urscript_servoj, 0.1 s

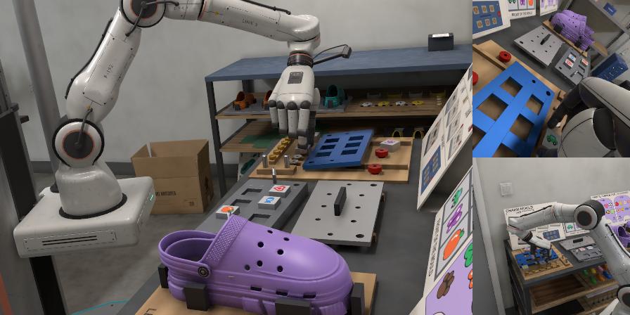R joints -15 29 83 -65 111 95, 615 22 835, 1 0 -100, -36 -93 0, 21, tips 21 37 177, 21 97 178, 9 62 105, -14 57 93, -30 56 84. Torso joints 333. Base. Camera 482 -1199 1224, -3 95 -31, 99 0 -11
servoj([-0.2572, 0.5017, 1.4530, -1.1397, 1.9368, 1.6648])
rq_move(215)
set_thumb([0.021, 0.037, 0.177])
set_index([0.021, 0.097, 0.178])
set_middle([0.009, 0.062, 0.105])
set_ring([-0.014, 0.057, 0.093])
set_little([-0.030, 0.056, 0.084])
set_torso([0.333])
set_base([0.000, 0.000, 0.0000])

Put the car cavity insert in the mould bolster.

rq_move(231)
set_thumb([0.021, 0.042, 0.177])
set_index([0.021, 0.090, 0.178])
set_middle([0.009, 0.062, 0.106])
